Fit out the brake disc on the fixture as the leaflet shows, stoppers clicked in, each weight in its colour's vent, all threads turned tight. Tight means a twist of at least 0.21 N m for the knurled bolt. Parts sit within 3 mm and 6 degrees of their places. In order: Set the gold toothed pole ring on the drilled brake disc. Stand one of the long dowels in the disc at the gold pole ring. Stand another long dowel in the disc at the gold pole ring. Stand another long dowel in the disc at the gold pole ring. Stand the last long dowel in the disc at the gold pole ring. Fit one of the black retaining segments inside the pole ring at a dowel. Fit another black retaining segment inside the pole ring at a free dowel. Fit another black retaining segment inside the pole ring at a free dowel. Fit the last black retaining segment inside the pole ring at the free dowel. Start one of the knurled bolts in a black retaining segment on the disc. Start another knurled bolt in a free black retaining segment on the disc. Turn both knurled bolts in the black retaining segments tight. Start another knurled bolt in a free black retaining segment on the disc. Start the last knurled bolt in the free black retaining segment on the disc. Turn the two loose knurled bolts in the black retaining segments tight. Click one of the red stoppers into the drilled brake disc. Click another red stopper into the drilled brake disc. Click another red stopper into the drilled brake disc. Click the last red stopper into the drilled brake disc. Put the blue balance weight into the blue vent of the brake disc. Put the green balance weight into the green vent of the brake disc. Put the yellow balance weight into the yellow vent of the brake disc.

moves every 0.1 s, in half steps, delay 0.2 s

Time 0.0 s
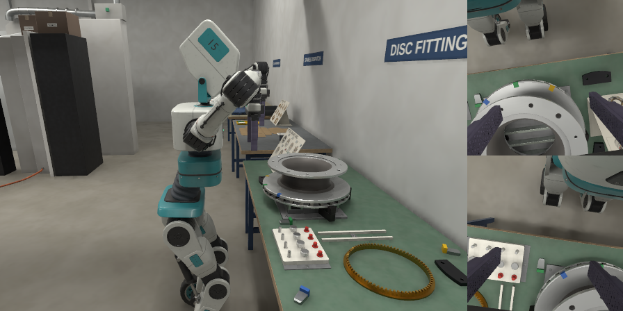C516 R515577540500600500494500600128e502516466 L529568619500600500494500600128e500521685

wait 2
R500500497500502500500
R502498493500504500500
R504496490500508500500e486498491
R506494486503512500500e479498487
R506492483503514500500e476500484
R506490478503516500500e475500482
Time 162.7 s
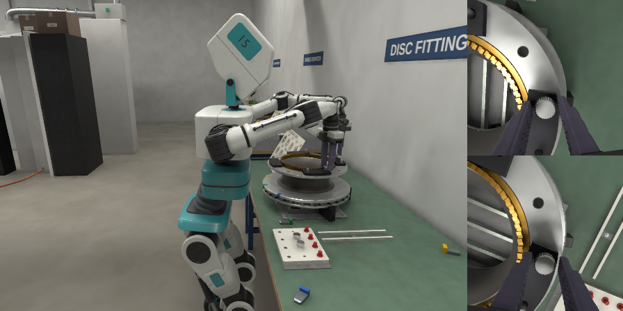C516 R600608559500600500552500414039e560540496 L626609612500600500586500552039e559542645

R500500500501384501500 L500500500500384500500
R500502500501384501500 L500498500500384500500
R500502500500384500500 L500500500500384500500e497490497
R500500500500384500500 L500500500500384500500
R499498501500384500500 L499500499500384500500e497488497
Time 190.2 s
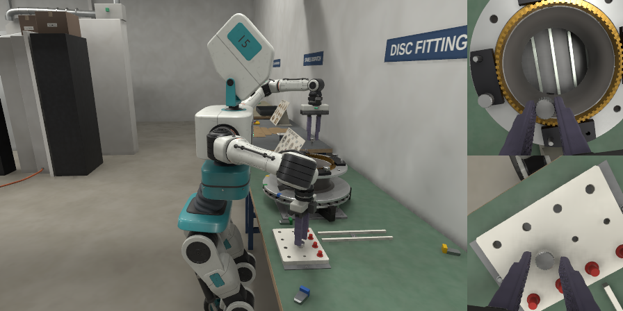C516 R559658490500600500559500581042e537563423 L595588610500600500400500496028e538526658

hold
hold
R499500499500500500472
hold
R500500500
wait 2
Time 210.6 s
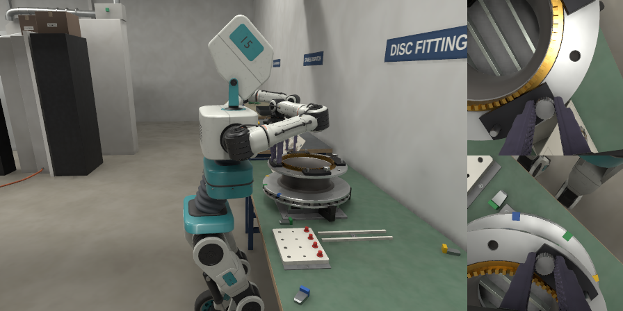C516 R547609586500600500457500590028e572544515 L574609638500600500412500548028e508537674

R501502499500616500500e494474497 L500500500500616500500
R501502499500616500500 L500500500500616500500
R501502499500616500500 L501500499500616500500
R501502499501616499500 L501500499500616500500e501508501
R501500499500616500500 L501500499500616500500
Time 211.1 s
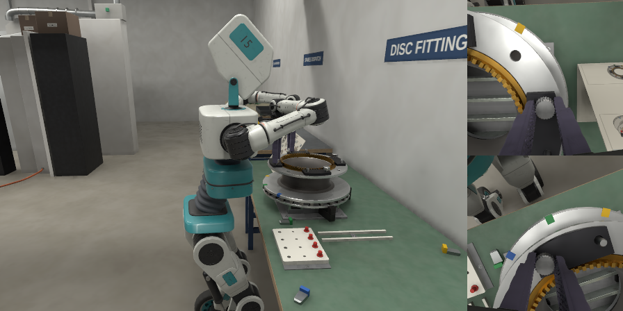C516 R547609586500600500554500584028e571539515 L574609638500600500495500600028e508539674

R500500497500616500500 L501500499500616500500
R500500497499616499500 L501500499500616500500e497504503
R500500497499616499500 L501500499500616500500
R500500497499618499500 L501500499500616500500
R500500497499616499500e480462502 L501500499500616500500e499506501
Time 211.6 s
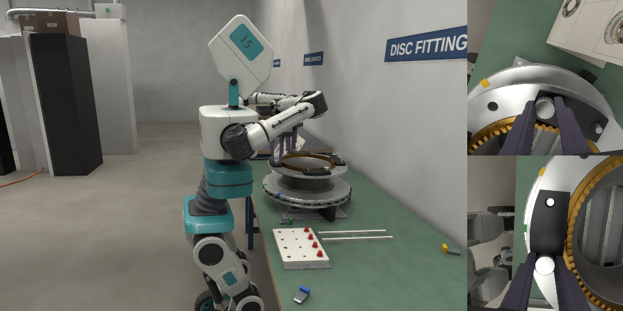C516 R547609586500600500597500477028e568531514 L574609638500600500592500538028e509542675

R500500497499616499500 L501500499500618500500
R500500497499616499500 L501500499500618500500
R499500499499616499500 L501500499500616500500e497504503
R499500499499616499500 L500500500500616500500
R499500499500616500500 L500500500500616500500
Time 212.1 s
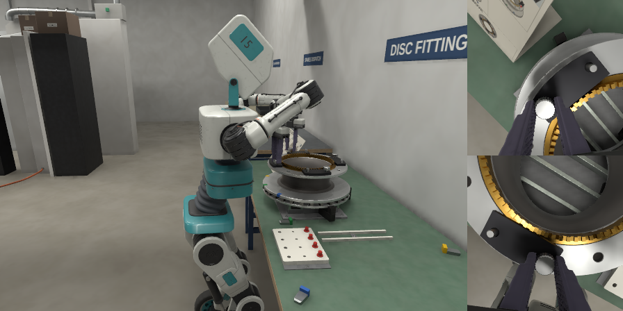C516 R547609586500600501532501405028e564524514 L574609638500600500581500442028e509544675

R499500499500616500500 L500500500500616500500e503506500
R499500499500616500500 L500500500500616500500
R499500499500588500500 L500500500500590500500
R500500500500542500500 L500500500500542500500
hold
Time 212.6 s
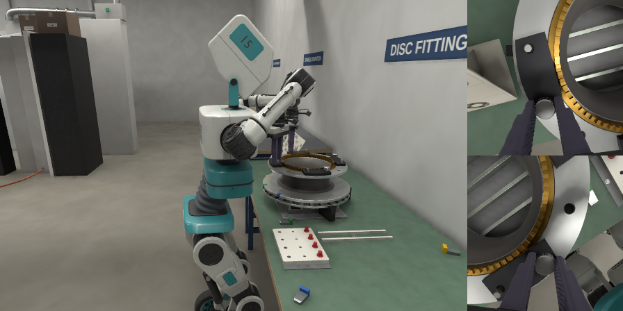C516 R547609586500600501426500432028e555513516 L574609638500600500480500402028e509546676

hold
R500500500500498500511 L500500500500500500511
hold
hold
hold
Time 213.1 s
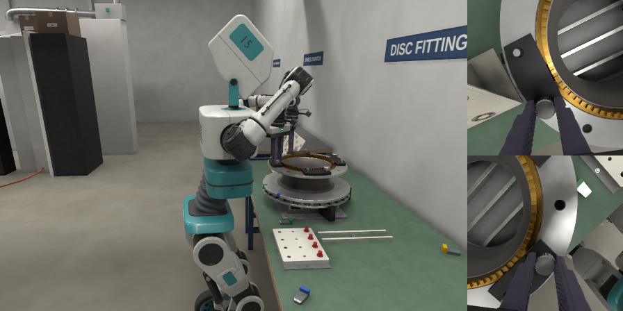C516 R547609586500600501423500436036e554512517 L574609638500600500475500403028e509546676

R500500500500492500500 L500500500500492500500e499492499
R500500500500450500500 L500500500500450500500e499490499
R500500500500406500500 L500500500500406500500
R500500500500388500500 L501500499500388500500
R500500500500384500500 L500500500500384500500e499492499
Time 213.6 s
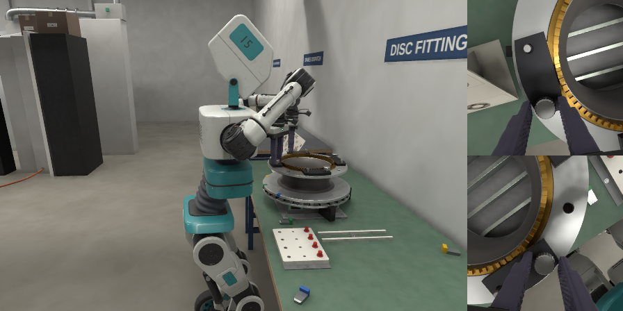C516 R547609586500600500453500412039e558516516 L574609638500600500513500401039e509545676

R500500500500384500500 L500500500500384500500
R500500500500384500500 L499500499500384500500
R499502501500384500500 L500500500500384500500e499492499
R499502501500384500500 L500500500500384500500
R500500500500384500500 L500500500500384500500e500490497
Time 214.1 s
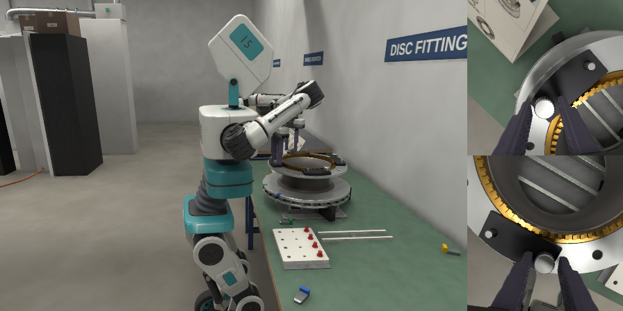C516 R547609586500600500550500413039e564524514 L574609638500600500591500458039e509544676

R501500499500386500500 L500500500500384500500
R500500500500386500500e510522499 L500500500500384500500
R500500500500384500500 L500500500499384501500e499492499
R500500500500384500500 L500500500499384501500
R500500500500384500500 L500500500500384500500e500490497
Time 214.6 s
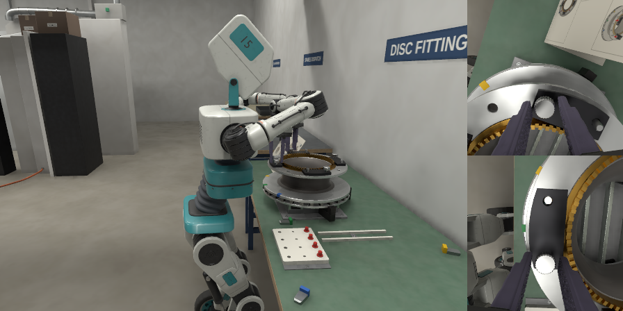C516 R547609586500600500600500506039e569532514 L574609638500600500577500564039e509542675

R500500500500384500500 L500500500500384500500
R500500500500384500500 L500498500500384500500
R500502500500384500500 L499500501500382500500e497490497
R499500501500384500500 L500502500500384500500
R500500500499384499500 L500500500500384500500
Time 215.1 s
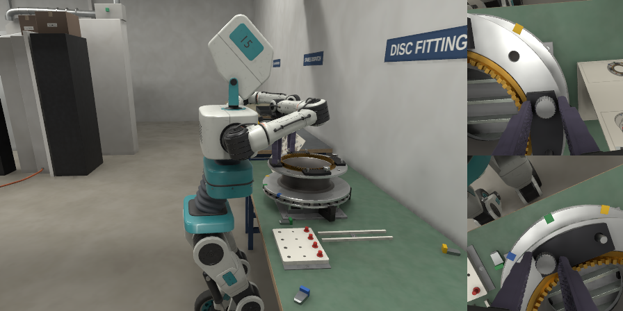C516 R547609586500600501527499596039e572541514 L574609638500600500465500594039e508539674

R499500501499384499500 L500500500500384500500e497486497
R500500500499384501500 L500500500499384499500
R499500499499392501475 L500498500499392499475
R500502500500434500500 L500500500499434501500
R500502500500478500500 L500500500500478500500
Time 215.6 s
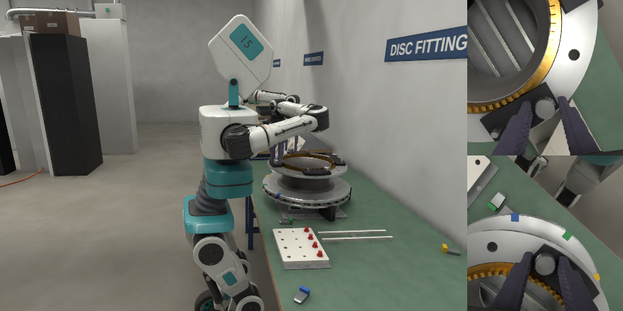C516 R547609586500600500426500568039e573547515 L574609638501600500401500511039e508537674

hold
R500500500500500500500 L500500500500500500500
hold
R500500500500508500500 L500500500500508500500
R500500500500550500500 L500500500500550500500e500500500
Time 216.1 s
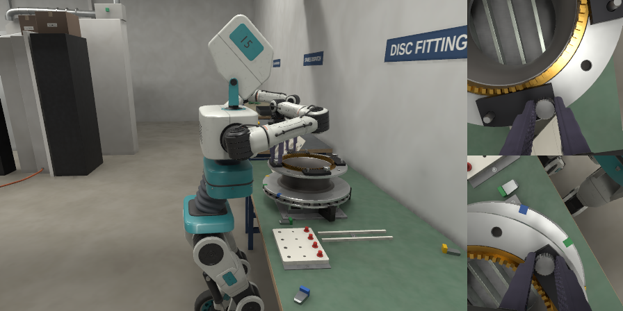C516 R547609586500600500420500560028e573547515 L574609638500600500400500501028e508537674

R500500500500594500500 L500500500500594500500
R500500500500614500500 L500500500500614500500e501506501
R500500500500616500500e494474497 L500500500500616500500
R501500499500616500500 L500500500500616500500
R501500499499616499500 L500500500500616500500
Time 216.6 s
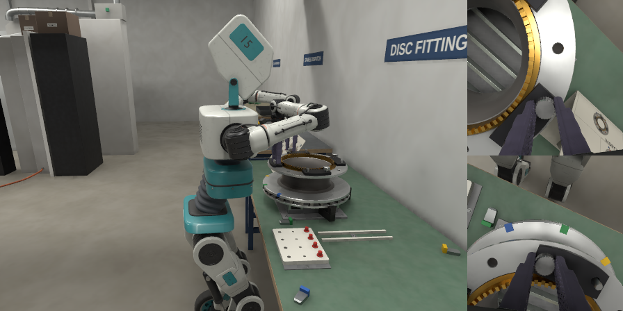C516 R547609586500600500479500598028e572545515 L574609638500600500426500567028e508538674

R501500499499616499500 L500500500500616500500e501506501
R501500499499616499500 L500500500500616500500
R501500499499616499500 L500500500500616500500
R500500497499616499500 L500500500500616500500e501506501
R500500497500616500500 L500500500500616500500
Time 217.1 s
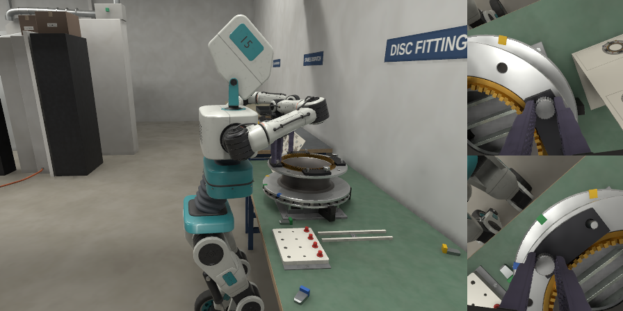C516 R547609586500600500585500552028e570537514 L574609638500600500538500592028e508541675

R500500497500616500500 L501500499501616499500
R500500497500616500500 L500500500501616499500e499504501
R500500497500618500500 L500500500500618500500
R500500497500616500500e480464502 L500500500500618500500
R500500497499616501500 L500500500500616500500
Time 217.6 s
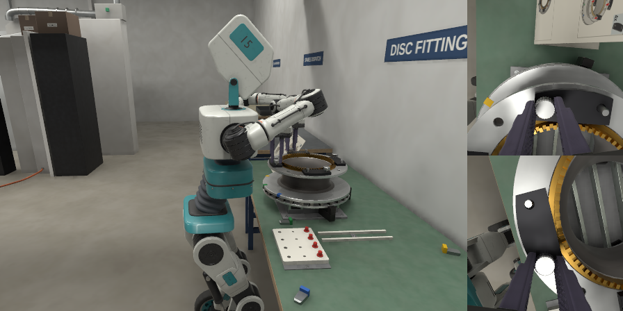C516 R547609586500600501584500445028e567529514 L574609638500600500600500505028e509543675

R499500499500616500500 L500500500500616500500e497504503
R499500499500616500500 L500500500500616500500
R499500499500616500500 L500500500500616500500
R499500499500616500500 L500500500500616500500e499504501
R499500499500616500500 L500500500500616500500
